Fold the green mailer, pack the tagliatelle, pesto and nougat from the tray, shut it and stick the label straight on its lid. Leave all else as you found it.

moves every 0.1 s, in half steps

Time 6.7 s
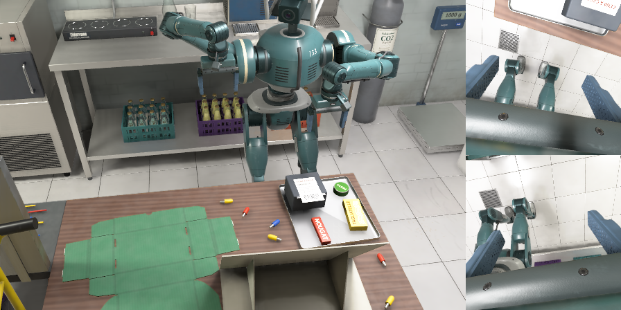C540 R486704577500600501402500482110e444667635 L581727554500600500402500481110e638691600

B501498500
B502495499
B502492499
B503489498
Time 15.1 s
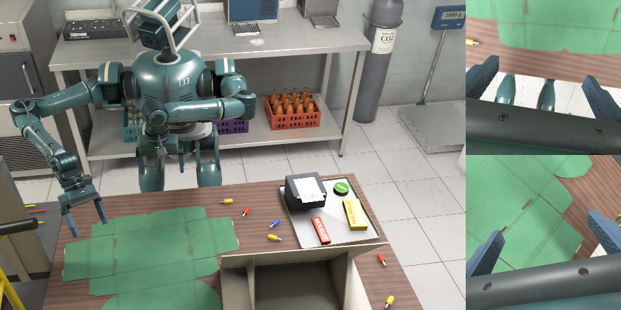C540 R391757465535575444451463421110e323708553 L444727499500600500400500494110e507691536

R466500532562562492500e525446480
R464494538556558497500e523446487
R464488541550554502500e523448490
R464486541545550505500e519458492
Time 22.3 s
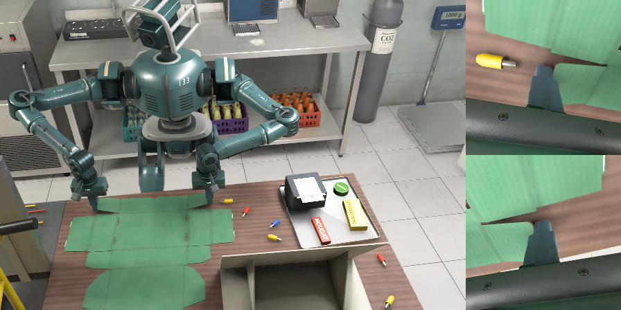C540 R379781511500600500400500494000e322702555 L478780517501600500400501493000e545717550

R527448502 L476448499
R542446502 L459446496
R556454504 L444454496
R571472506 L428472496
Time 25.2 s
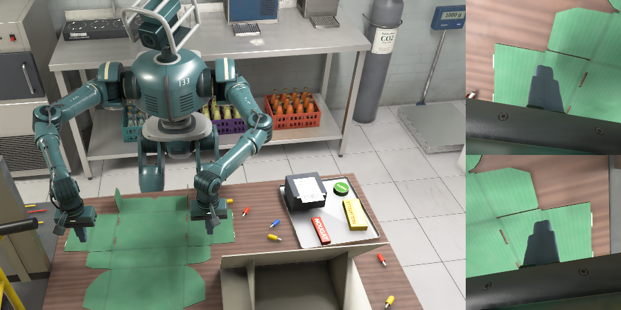C540 R382771467500600501400500494000e351704533 L481770474500600501400500493000e519714536

R487562431e581560467 L521562436
R495562458e565554482 L510562461
R498550484e532534495 L502548483
R500530497 L498530497
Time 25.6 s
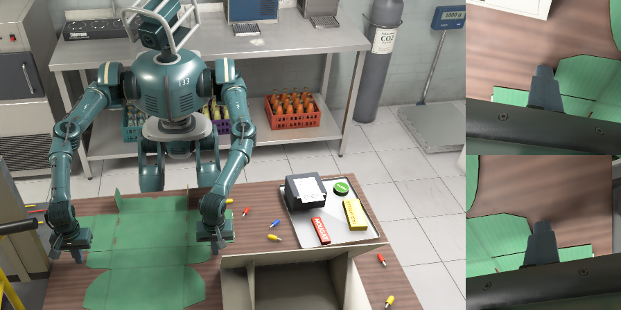C540 R379784456500600501400501494000e364715528 L485783462500600501400500493000e507720533

L497510500
hold
hold
R509504498 L493504498
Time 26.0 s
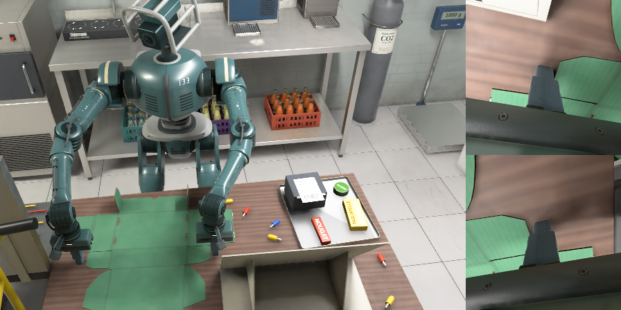C540 R379784456500600501400500494000e365715528 L485783462501600500400501493000e507720533

R516502498 L491502495
R522502498 L483502495
R517500499 L483500498
R513492500 L484492500
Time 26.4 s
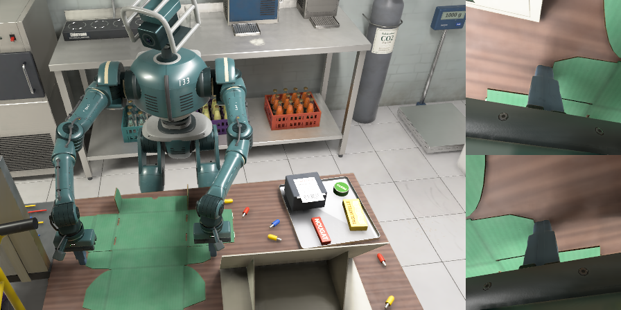C540 R382784456500600501400500494000e366715528 L483783462501600500400501493000e504720533

R510482500499500498500 L490482500
R514468502 L486468501500502503500
R518460501 L480458500
R527454502 L473454498
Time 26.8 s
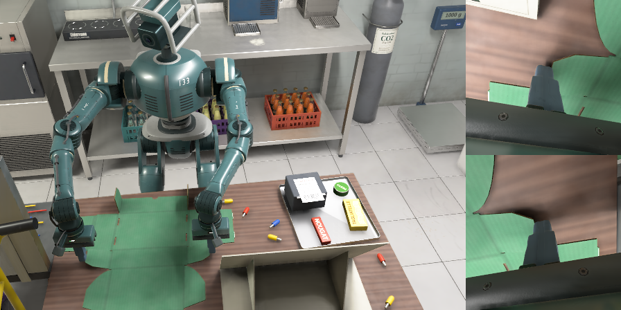C540 R383779456499600500400499494000e365712528 L482778462501600500400501494000e505717533

R527460502 L473460498
R497496500 L503496500
R465538497 L535536503
R462556497 L537554502
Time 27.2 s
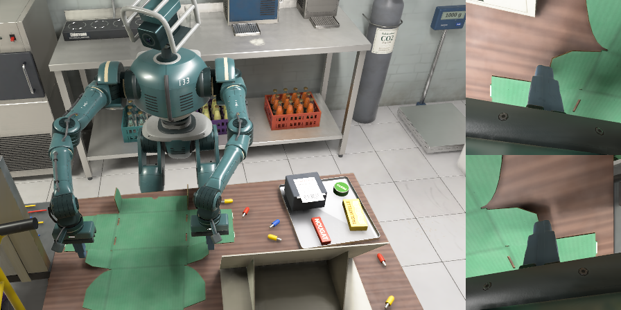C540 R382778456500600500400500494000e364711528 L483776462500600500400500494000e506717533

R486548498 L514546502
R508526501 L490526500
R518508501 L482510499
R518492501 L482494499
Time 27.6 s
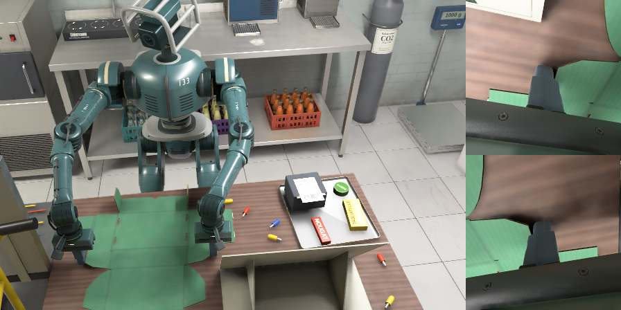C540 R381784456500600500400500494000e365715528 L483783462500600500400500494000e505720533

R516482500e504482499 L486482498
R518462501 L482460499
R527446502 L473446498
R542446502497500500500 L458446498498500501500
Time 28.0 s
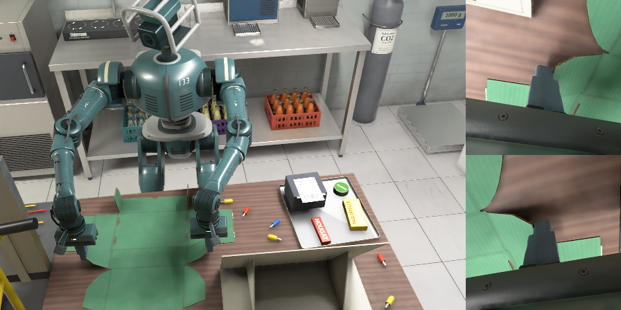C540 R384779456500600500400500494000e365710528 L481777462500600500400500494000e503716533

R556456504494500499500 L442456497494500499500
R572472504493500498500 L426472497493500501500
R585492505493500498500 L415490495493500501500
R585510505494500499500e533496497 L417510494493500501500
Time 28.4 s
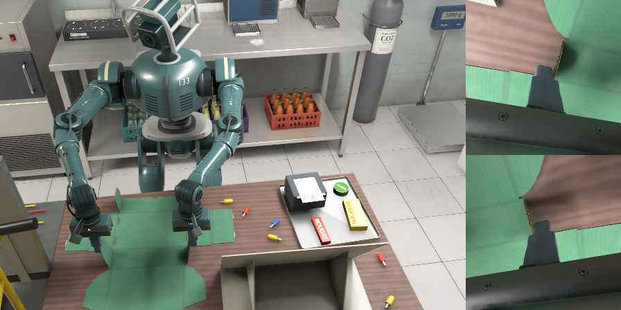C540 R399771457501600495400500494000e368706528 L466769461500600496400500493000e495713532

R581528505494500499500e539502495 L419528495492500499500
R562552505494500499500 L436554497
R542566502 L456566496497500500500
R518550501 L479548499
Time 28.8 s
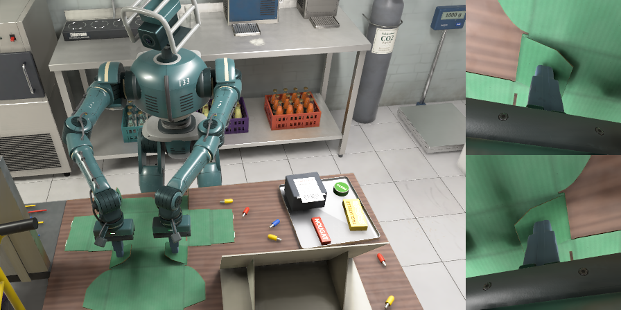C540 R412780458501600492400500494000e375710526 L453778460501600492400500493000e479718535

R506520498
hold
hold
R492470503506500501500 L507472505506500501500
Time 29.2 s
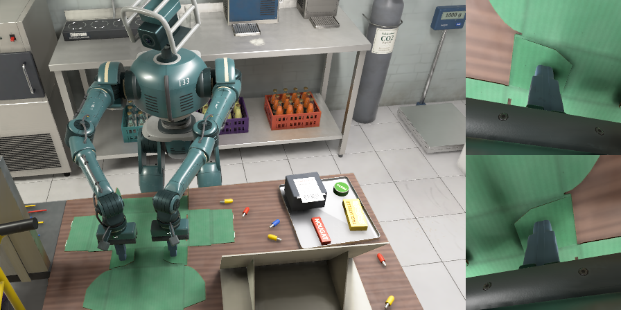C540 R413782458501600492400500494000e376711526 L452780460501600491400501493000e476719535

R482438509511500501500 L519440511511500501500
R464414513511500501500 L537414514511500501500
R448416518510500500500 L550414522511500501500
R436440522e437456514 L563438529
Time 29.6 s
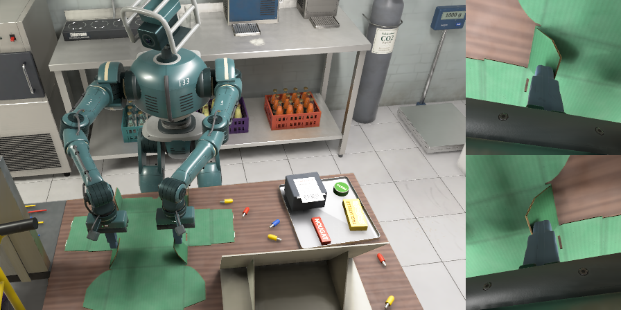C540 R406767460500600499400500494000e371704527 L459766463500600499400500494000e487711533

R434468529 L564468536
R432486533 L566486542
R418498539 L575498550
R406510546 L586512557
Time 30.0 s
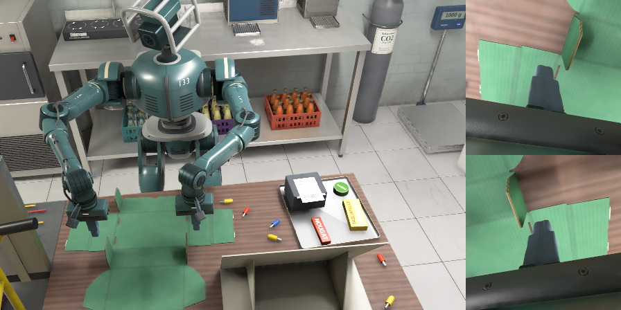C540 R391763467500600500400500494000e354699532 L473761471500600499400500493000e514709534

R399524546e409500543 L593526557
R401534542e419506546 L593534554
R401540539e427510547 L592538552
R404544540 L589544552
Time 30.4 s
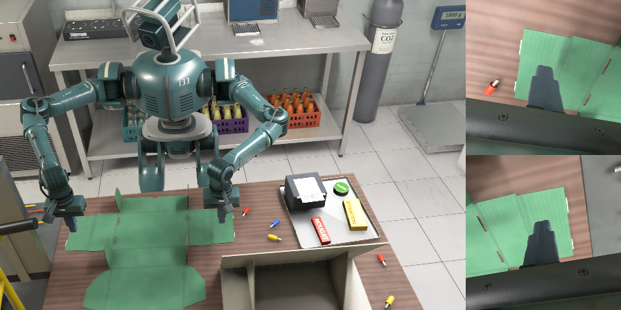C540 R370769476500600500400500494000e336700542 L492767483500600499400500493000e537712544

R424560536 L570562544
R449578529 L547578534
R477572516 L523572520
R491550505 L508550507
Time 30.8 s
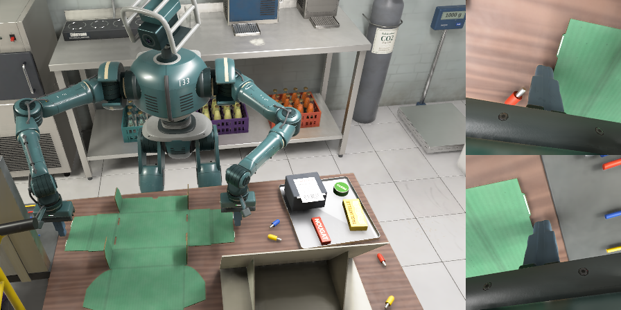C540 R359781482500600500400500494000e328706548 L503780490500600500400500494000e547718551

R500524500 L500524500
hold
hold
R507508502 L494506499
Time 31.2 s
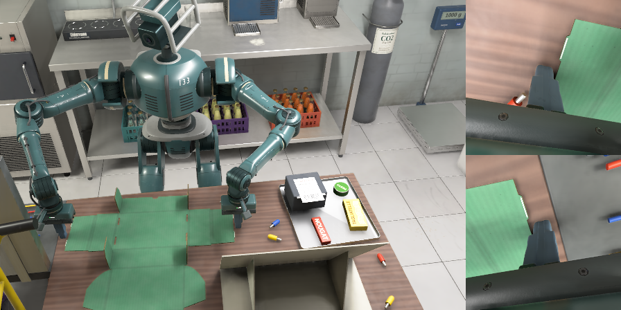C540 R358784482500600500400500494000e328707548 L503783491500600500400500494000e546719551

R512502503 L490502500
R519502505 L484500500
R524500504 L479500499
R517492502 L486492498
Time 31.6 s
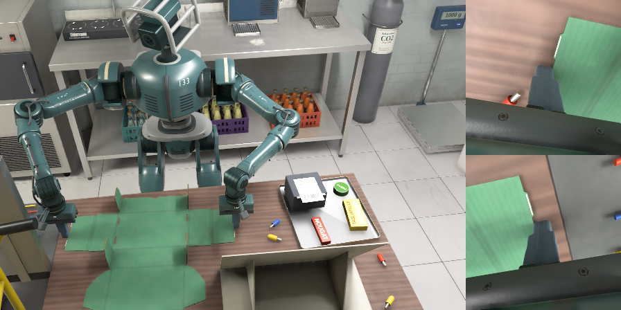C540 R360784483500600500400500494000e329707547 L501783491501600500400501493000e545719550

R513482500e505486496 L492482499
R514468499 L489468499
R520458500 L482458499500502503500e495476494
R528452501 L473454498
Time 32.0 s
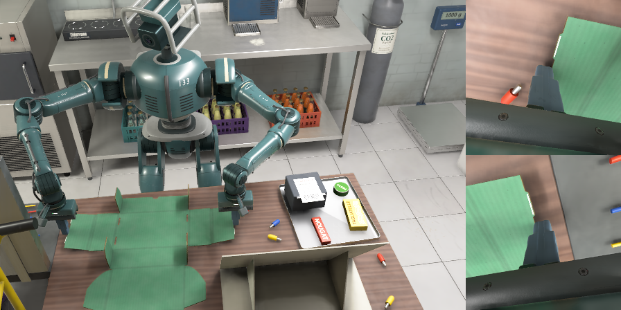C540 R361779483499600500400499494000e329704548 L501778491501600500400501493000e545717550

R537454502 L465454497
R542464502 L458462498
R542478502501500494500 L459476496
R510500500502500486500 L490500500500502513500
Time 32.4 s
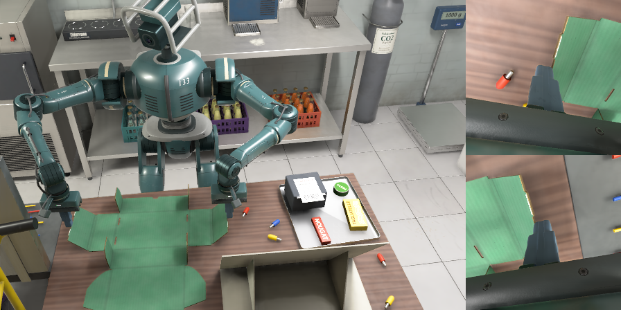C540 R367770483499600499400499494000e330700547 L495769490501600500400501493000e542713548

R475524497503498478500 L526524500500502523500
R456548496502498473500 L544548501499500528500
R462554497501500472500 L540554502498500530500
R476546499501502472500e484532512 L522548503498500530500
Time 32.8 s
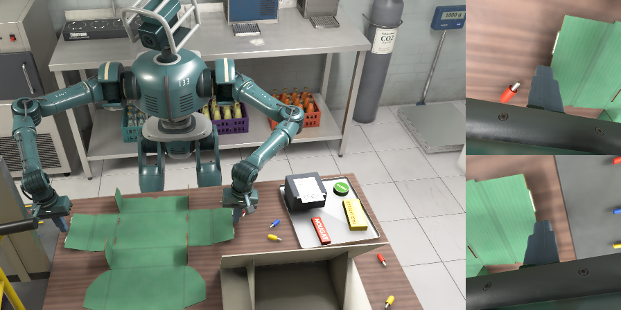C540 R360778482517599501402517494000e325707551 L502777491484599499401484494000e550719555

R494532499501500472500e492520506 L503534500498500527500
R514514499501500482500e498512501 L486516498498500517500
R524504501 L478502497
R528486501 L472486499
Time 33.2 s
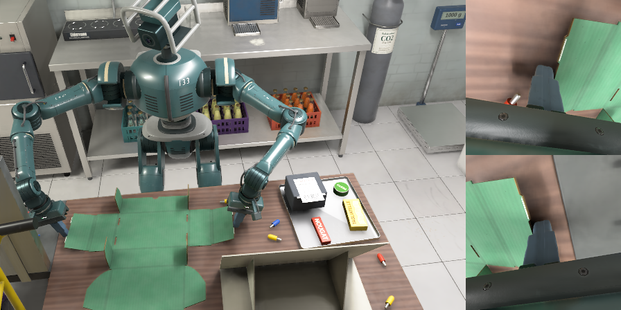C540 R362782482530596502405530495000e324710551 L500781490471596498404471495000e552722557

R528476503 L472476499
R538458503 L462458500
R548446503 L453446499
R556442504 L443442499
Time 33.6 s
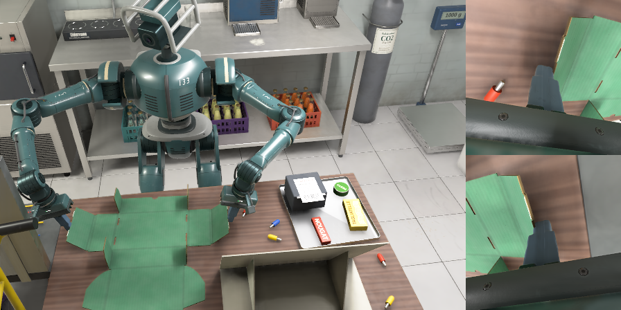C540 R367774483529596502404529495000e325707551 L495773490472596498404472494000e550719555

R556438504e513470490 L445438498501500502500
R562438505e517468486 L439438497
R568442505e520472484 L434442496
R575448505e525474480 L425448495
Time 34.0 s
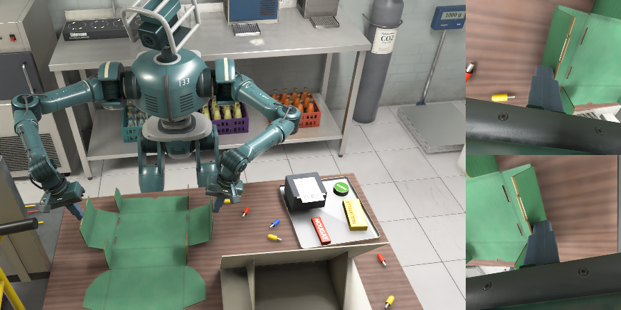C540 R380762484529596502404529495000e328701549 L483761490471596499404471494000e544714549

R579458504e528476481 L421458496
R582470504e533480477 L418472496
R578482505e534484476 L422482495
R550492502 L450492498
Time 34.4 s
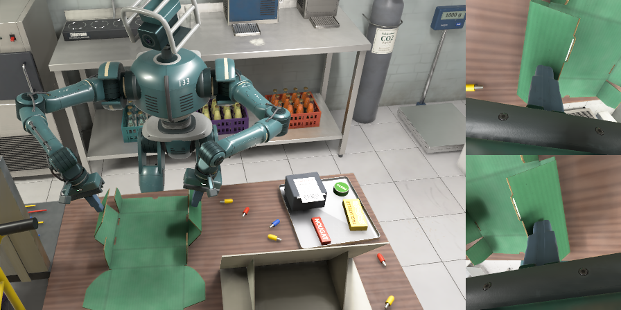C540 R394755484529596502404529495000e335697544 L468754489471596499404471494000e534711542

L482498499
R503502500
R500502500
R496502501 L504502499
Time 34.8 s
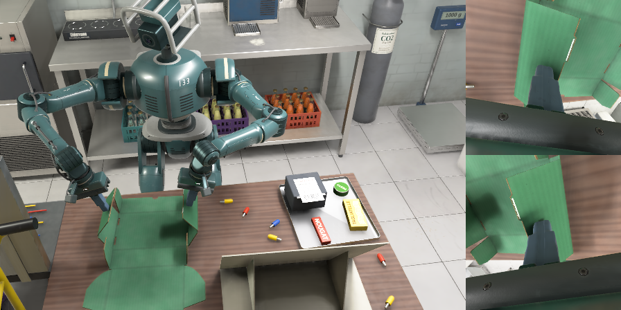C540 R398755485529596502405529495000e336696543 L464753488471596499404471494000e533711541

R476500499500498503500 L527502502499500496500
R452502497501498507500 L555502502499500493500
R425506495501500507500 L585508505501500492500
R412508495499502506500 L595508504501500494500
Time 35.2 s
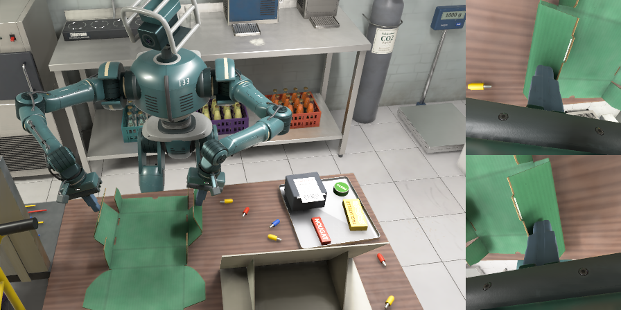C540 R389755484526597502404526494000e333697546 L474754489475597498403475494000e538710545

R422492495 L571480503e537486527
R449470497e485488517 L529448505502496499540e514470512
R498452497500498497500 L481442515503478498540
R543448494499500493500 L444464526505458493540
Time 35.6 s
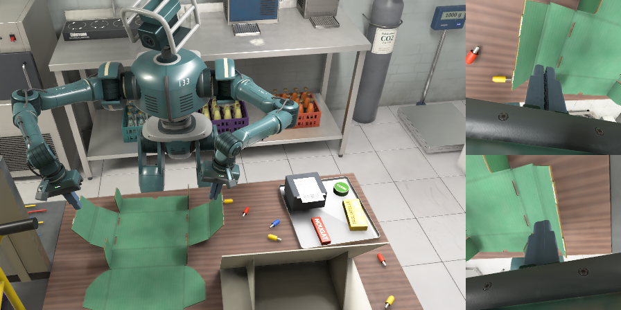C540 R379750483526597502404526494000e329696549 L482746491476597498404476488006e542706548

R577478491501500489500 L429494533507444492540
R592504484500500484500 L429508536507440492540
R596522483501500482500e538514465 L434516539508438494540
R597526485501500479500e538516468 L437518539508438494540
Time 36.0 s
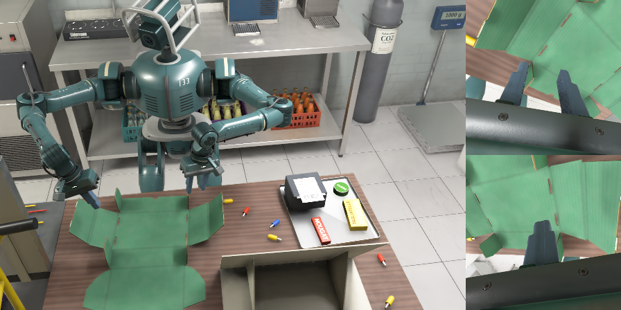C540 R394748481534594502406534494000e336697543 L469746497483598495413482454038e537703544

R593534486501500482500e538524468 L441522538508438494537
R589542486500500484500e539526469 L447530539509438493500
R583550489500500487500 L455538540508438494500
R577558491500500490500 L465546543508438494500
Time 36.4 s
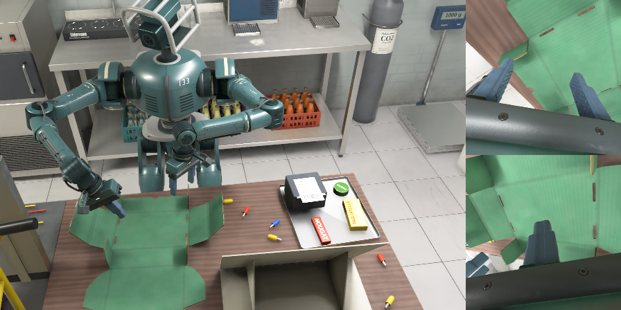C540 R415757478546589503411546495000e345702536 L456753506491599495445491417079e529702540

R571564493 L475552543508438494500
R566570494499500496500 L482560542508438494500
R563572496 L488570543508438494500
R558572496e545534483 L491574540508444494500e480524490
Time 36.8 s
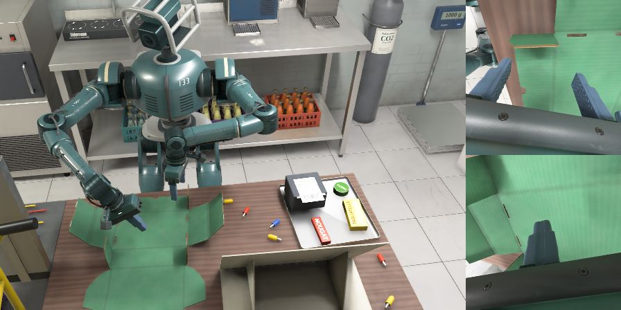C540 R430771477549587504413549495000e354710531 L451765515497600498487497401080e525706538

R543566497499502498500e539530485 L494578528506460495500
R526560497e523528494 L497574512503478498500
R512546499 L499564506
R504532499 L498548501
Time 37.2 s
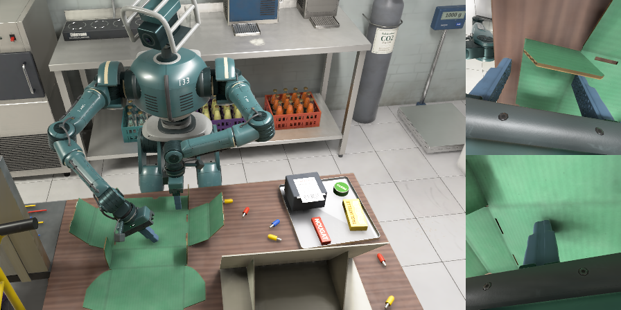C540 R436783477550586503414550495000e360716529 L451780519500600500506500400080e522712537

R501526502 L500528500
L500512497
hold
hold
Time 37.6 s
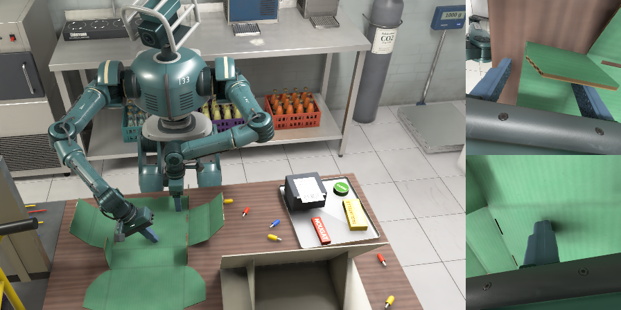C540 R436783477551586502414551495000e360716529 L450782520500600499506499400080e522713537

L502504493496500501500
L503498488490500500500
L503498472492500499500
L503500462
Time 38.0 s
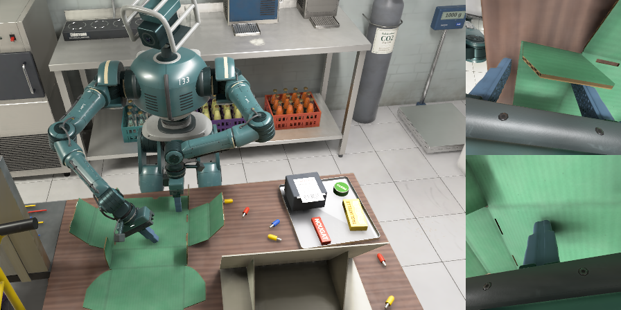C540 R436783477551586502414551495000e360716529 L451782518500600494506494400080e522713537

L504502469
R501524502
hold
hold
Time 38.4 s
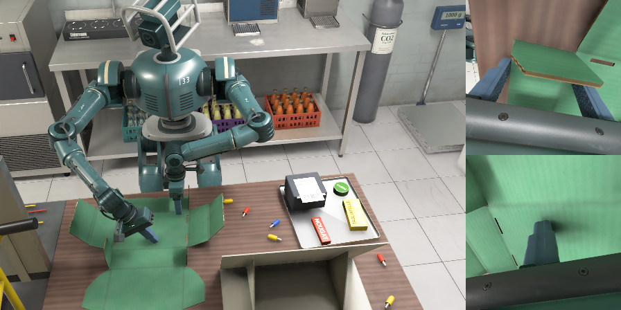C540 R436783476551586501414551495000e360717529 L451782516501600495506495400081e522713537

L500494484
L501484482
L500470480
L500460477
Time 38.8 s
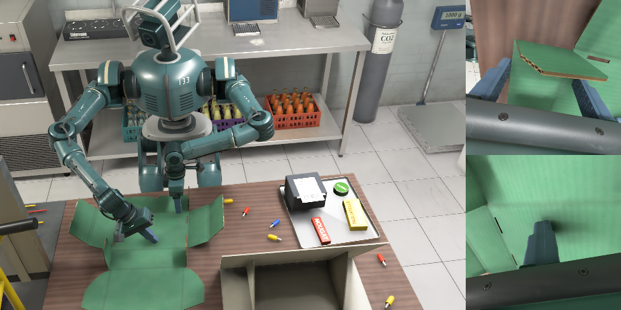C540 R436783476551586501414551495000e360716529 L451779515501600495506495400081e522712537

L499454470
L499454463
L498458456
L499468460
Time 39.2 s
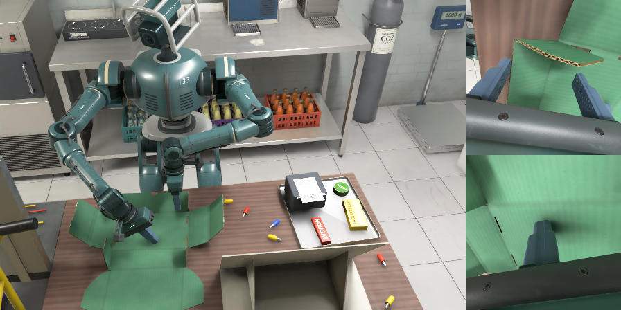C540 R436783476551586501414551495000e360716529 L452770510501600496505496400081e521708537

L497496500491498502500
L496528547
L496556556491498502500
L499566534
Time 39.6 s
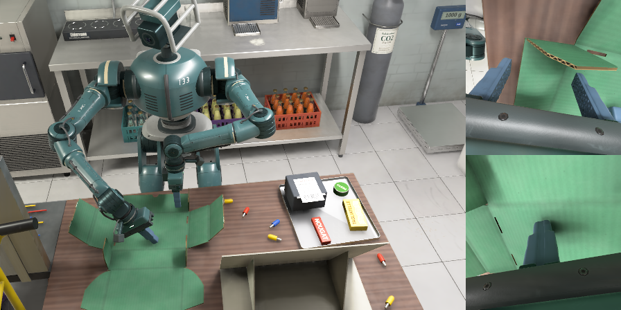C540 R436783476551586501414551495000e360716529 L451775516501600491506491401080e523709537

L500548497497500500500
L501518472
L501492469
L501480479
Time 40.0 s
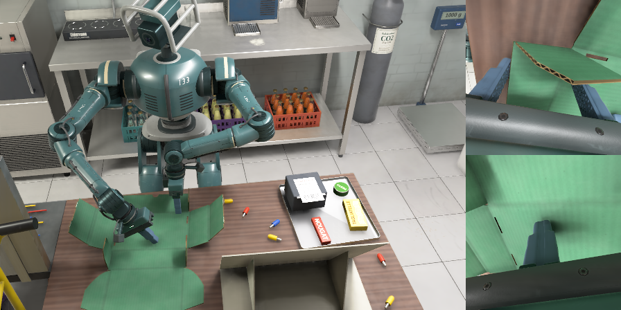C540 R436783476551586501414551495000e360716529 L451780514501599490506490401080e522712537

L501474482
L503472478
L502472470
L503474468498500501460
